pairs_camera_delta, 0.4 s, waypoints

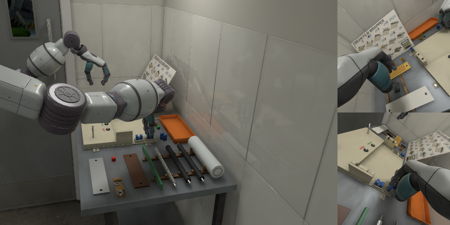R -84 87 1379, -2 93 36, -29 -35 89, 10, tips 22 43 153, 34 73 154, 9 73 154. L -388 -167 1640, -5 92 39, -95 7 -29, 41, tips 21 -28 153, 33 -89 154, 9 -89 154. Base. Camera 1476, 5 -92 -39

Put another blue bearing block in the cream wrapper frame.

R: position x=+0 y=+7 z=+1 grip=-10 thumb thumb_x=+3 thumb_y=+16 thumb_z=-5 index index_x=-2 index_y=-10 index_z=-3 middle middle_x=-1 middle_y=-7 middle_z=-3 | L: position x=+0 y=+0 z=+0 grip=-1 thumb thumb_x=+0 thumb_y=+0 thumb_z=+0 index index_x=+0 index_y=+1 index_z=+0 | base forward=+0 left=+0 turn_left=+0.0
